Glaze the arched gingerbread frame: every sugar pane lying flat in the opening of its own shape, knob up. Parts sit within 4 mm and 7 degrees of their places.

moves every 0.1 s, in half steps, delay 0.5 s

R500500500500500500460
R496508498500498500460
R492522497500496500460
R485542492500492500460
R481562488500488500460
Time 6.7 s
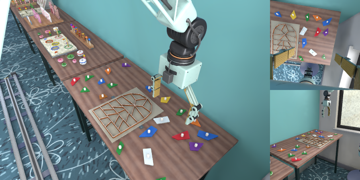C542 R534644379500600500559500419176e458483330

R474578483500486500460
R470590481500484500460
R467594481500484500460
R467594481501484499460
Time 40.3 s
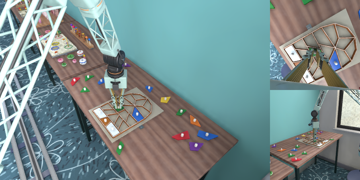C542 R471708447500600500600500499013e446519397

hold
hold
R500498500
R500484500
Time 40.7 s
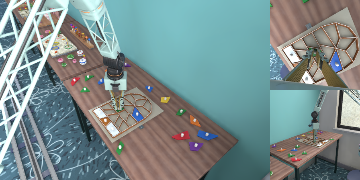C542 R471711447500600500600500499019e447521399

R500470503
R498464510
R495470521
R488480540
R483486561
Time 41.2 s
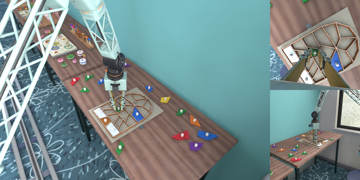C542 R471711447500600500600500499029e447521399

R477492582
R472496595
R472498600
R472502600
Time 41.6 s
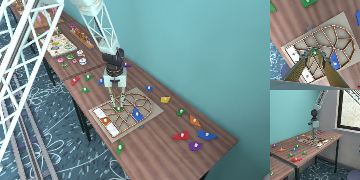C542 R471705448500600501600500499029e445517397

R473502599
R472504600
R472506600
R472510598
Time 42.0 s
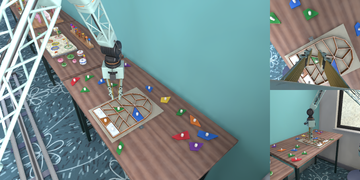C542 R466702465500600499600500499029e440521403

R475512589504502502500
R479514578
R486514559
R491512538
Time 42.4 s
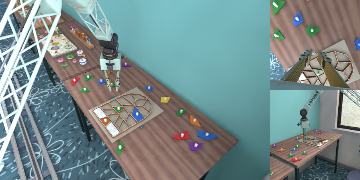C542 R461702485500600498600500499030e435530412

R495508515504500499500
R498502504
hold
hold
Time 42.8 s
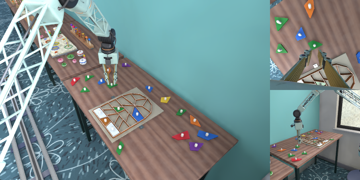C542 R456704504500600498600500498029e431541421

R501514501
R501528501
R501534501
R500526500500500500482
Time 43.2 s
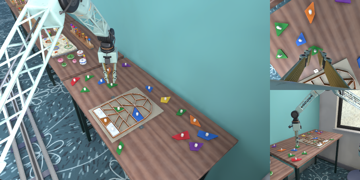C542 R454706509500600499600500498029e430545424

R500512500
hold
hold
R500496500
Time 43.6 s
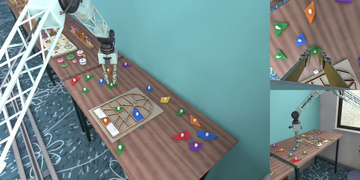C542 R455709509500600500600500498029e430546424

R500482500
R500464500
R503450492500504500500
R508450479500512500500
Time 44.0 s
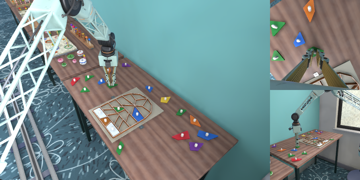C542 R455712509500600500600500498014e431548425

R515454457500526500500
R522464435499538501500
R530478417499550501500
R535490404499556501500
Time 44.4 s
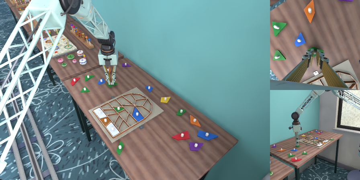C542 R455709509500600500600500498013e430546424

R537496397499560501500
R537498397497562500500
R537500400496562501500
R537502400496562501500
